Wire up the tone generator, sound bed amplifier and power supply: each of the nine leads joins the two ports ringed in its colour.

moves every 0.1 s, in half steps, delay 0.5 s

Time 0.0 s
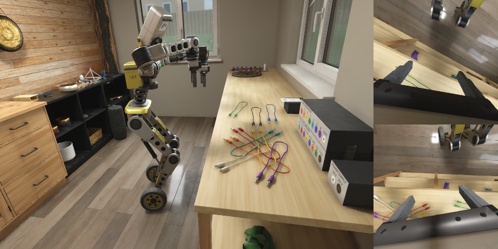C523 R507563547500600500495500600110e450519505 L525580618500600500495500600110e509535687

hold
B500500498
B500500493
B499500486
B499500479
R498500499 B499500472
B499500466
B499500460
L499500497 B498500453
B498500447
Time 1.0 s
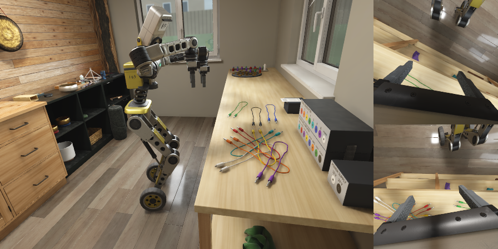C523 R504563544500600500499500600110e445519504 L524580614500600500499500600110e511535684

R498500499 B498500442
B498500438
B497500433
B497500429
R498500499 B497501426
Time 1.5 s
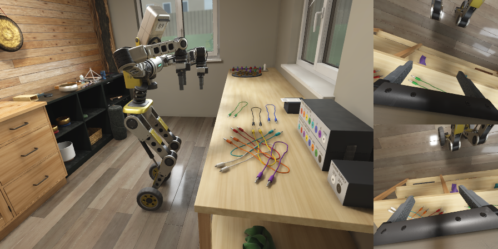C523 R490563534500600500513500599110e429520502 L521580600500600500513500599110e516535673

B497501423
B497500420
B497500418
B497500417
B497500416
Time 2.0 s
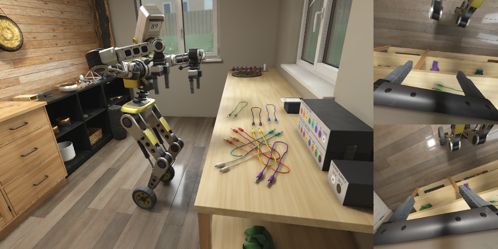C523 R459563520500600500540500591110e389520507 L507580574500600500540500592110e523535644

B497500416
L498500499 B497501417
B497501418
B497500419
B497500421
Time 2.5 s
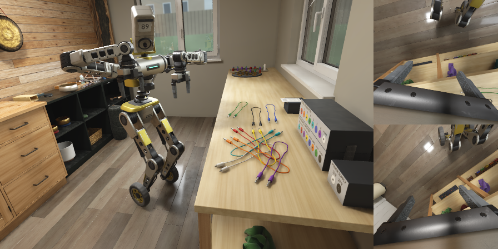C523 R426563515500600500564500577110e359520520 L487580554500600500564500577110e522535620

L500500500 B498500424
B498500428
B497500432
B497500436
B498500440
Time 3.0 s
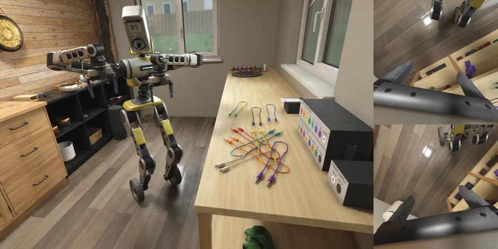C523 R385563521500600500586500550110e321520552 L456580538500600500586500551110e510535585

B498500445
R501500498 B498500451
L502500501 B498500458
B499500464
B499500470
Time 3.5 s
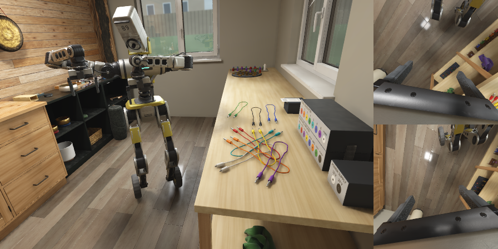C523 R357563535500600500596500527110e303520581 L430580533500600500596500527110e494535565

B499500476
R502500501 B499500483
R503500499 L503500499 B500500490
L503500499 B501500497
B506500504
